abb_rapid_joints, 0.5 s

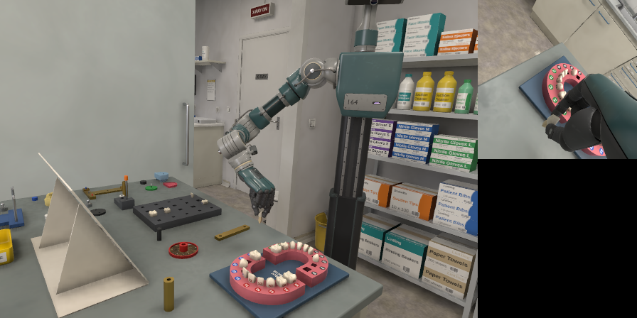R joints 5 48 -14 99 81 -74 -67, 424 -242 113, 1 0 -100, 21 98 0, 1, tips 15 36 124, 16 59 126, 6 45 63, -10 42 56, -22 42 51. Torso joints 906. Base. Camera 1257 -6 459, -92 -34 -21, -36 93 4
MoveAbsJ [5.4,48.3,-14.0,98.7,81.3,-73.8,-67.3], vmax, fine, tool0;
g_MoveTo 1.1;
Set_thumb [15.1,35.6,124.1];
Set_index [15.7,58.7,125.6];
Set_middle [6.5,44.7,62.9];
Set_ring [-10.0,42.0,56.1];
Set_little [-21.7,41.6,50.7];
Set_torso [905.7];
Set_base [0.0,0.0,0.0];

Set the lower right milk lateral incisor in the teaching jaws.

MoveAbsJ [32.8,29.1,-36.6,82.6,77.9,-92.3,-85.1], vmax, fine, tool0;
g_MoveTo 0.0;
Set_thumb [16.1,45.0,121.3];
Set_index [16.9,49.6,122.8];
Set_middle [6.4,44.9,63.2];
Set_ring [-10.5,41.5,56.7];
Set_little [-21.2,41.2,50.9];
Set_base [0.0,0.1,0.0];
